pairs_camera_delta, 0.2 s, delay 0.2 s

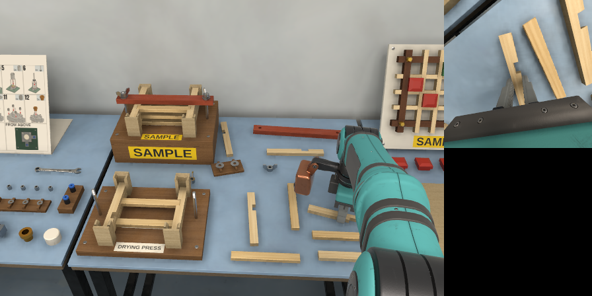R 305 169 1038, 2 78 63, -36 59 -72, 19. Camera 802, -2 -78 -63

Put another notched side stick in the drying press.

position x=-30 y=-33 z=-27 rotation rx=+0.0 ry=+3.6 rz=+2.9 grip=-8
